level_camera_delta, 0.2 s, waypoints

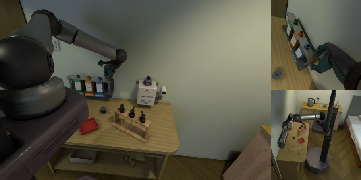R -143 473 830, -3 100 6, -55 -7 83, 34, tips 15 22 124, 24 72 126, 6 71 125, -10 40 66, -21 39 60. Base. Camera 676, 4 55 83, 100 -8 0

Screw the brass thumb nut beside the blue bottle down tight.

R500500500500495501501t499500500i500500500m500500500r500500500l500500500
